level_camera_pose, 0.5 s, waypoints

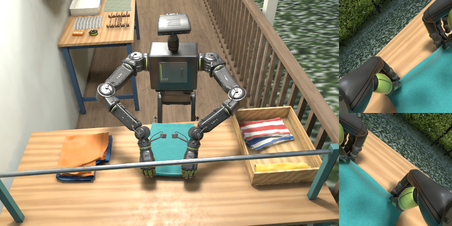R -120 1273 972, 10 99 -7, 13 -8 -99, 0, tips 15 31 124, 19 47 124, 4 45 125, -12 47 121, -28 49 110. L 40 1273 966, -10 99 -4, 23 7 97, 0, tips 14 -39 124, 18 -52 126, 3 -50 126, -13 -47 121, -28 -49 109. Base. Camera 2119, -2 66 75, 100 3 0
R470818493510599493513492401000t500500500i500500500m500500500r500500500l500500500 L510818491490599496523507597000t500500500i500500500m500500500r500500500l500500500 B500500500

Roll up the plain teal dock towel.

R471816495509599492512490401000t502522493i501488495m501495497r500501500l500501500 L509816494489599493523510597000t504477490i502517494m501506497
